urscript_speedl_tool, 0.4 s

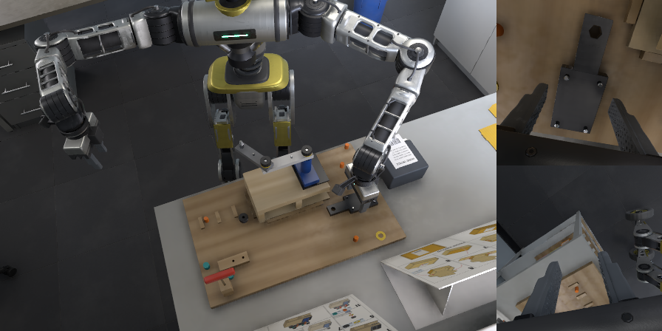R -485 807 564, 0 100 0, 3 0 100, 44. L 220 1047 528, 0 100 0, -29 0 96, 72. Base. Camera 1109, -9 84 53, 99 10 0

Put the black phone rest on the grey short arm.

speedl(in_tool([0.000, 0.000, 0.000, 0.00, 0.00, 0.00]), a=5) # right
rq_move(154) # right
speedl(in_tool([-0.001, 0.003, 0.052, 0.01, 0.02, -0.02]), a=5) # left
rq_move(88) # left
set_base([0.000, 0.000, 0.000])
